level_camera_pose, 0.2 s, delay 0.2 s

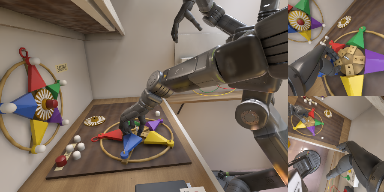R 215 -61 741, 40 91 -7, -89 40 23, 96, tips 15 -12 123, 21 106 124, 4 106 125, -13 107 122, -28 104 102. L -50 300 464, 0 100 0, 98 0 -21, 21, tips 15 -29 124, 24 -65 125, 6 -65 125, -10 -43 56, -22 -42 51. Base. Camera 1211, -1 31 95, 100 4 0
R554485435540591493411540523096t500500500i500500500m500500500r500500500l500500500 L487575366500600500598500479021t500500500i500500500m500500500r500500500l500500500 B500500500

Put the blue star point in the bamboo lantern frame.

L487576366500600500598500480006t501485496i499508498m500507498
